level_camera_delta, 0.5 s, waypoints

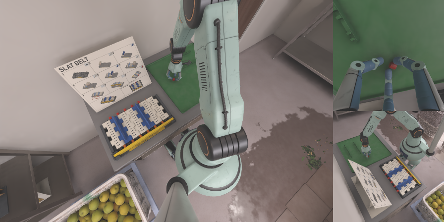R 57 657 537, 0 100 0, -28 0 -96, 27, tips 0 -21 147, 19 10 147, -19 11 147. Base. Head -34 68. Camera 1481, 0 92 38, 100 0 0

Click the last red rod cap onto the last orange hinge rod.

R501504501500501500493t500506500i496498500m505498500 B500500500 E501500
